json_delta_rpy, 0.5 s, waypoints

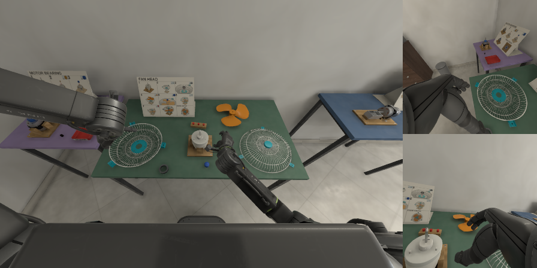R 497 -85 251, 49 30 -81, 79 -54 28, 55, tips 13 5 105, 20 73 106, 5 73 105, -8 34 56, -18 32 50. L 403 286 432, 48 -10 -87, 20 -95 22, 81, tips 13 10 103, 18 -89 104, 3 -89 105, -11 -90 102, -24 -88 86. Base. Head 0 54. Camera 126 1 821, 58 0 -81, 0 -100 0

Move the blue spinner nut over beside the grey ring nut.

{"right": {"position": {"x": -33.9, "y": 51.3, "z": -196.7}, "rotation": {"roll": -20.4, "pitch": 29.4, "yaw": 8.6}, "grip": 0.70, "thumb": {"thumb_x": 0.1, "thumb_y": -0.8, "thumb_z": -0.1}, "index": {"index_x": 0.0, "index_y": 0.3, "index_z": 0.0}, "middle": {"middle_x": 0.0, "middle_y": 0.3, "middle_z": 0.0}, "ring": {"ring_x": 0.0, "ring_y": 0.3, "ring_z": -0.3}, "little": {"little_x": 0.0, "little_y": 1.0, "little_z": 0.0}}, "left": {"position": {"x": 0.0, "y": 0.7, "z": -0.2}}, "base": {"forward": -0.1, "left": 0.1, "turn_left": 0.0}, "head": {"pan": 0.2, "tilt": 0.1}}
